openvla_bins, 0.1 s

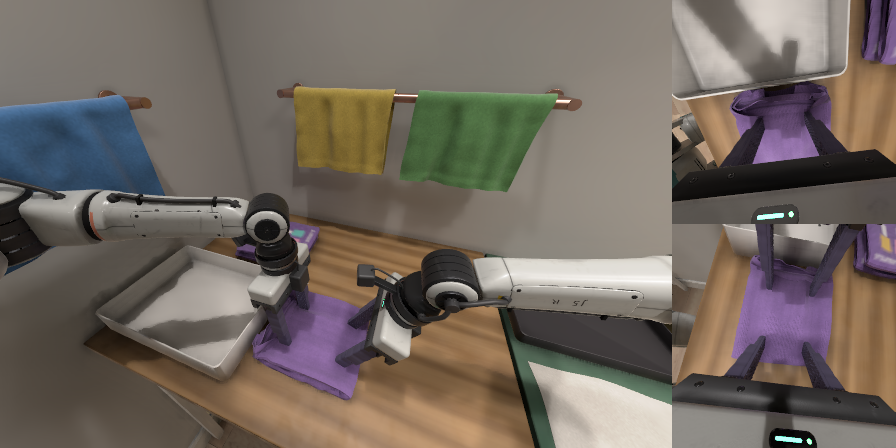R 27 233 453, -45 63 64, 33 -54 77, 69. L -88 206 483, 5 83 55, 34 -54 77, 74. Base. Head 10 35. Camera 1256, 0 -82 -57

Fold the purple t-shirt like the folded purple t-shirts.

129 128 128 128 128 128 137 126 128 129 129 127 129 148 128 128 128 128 128
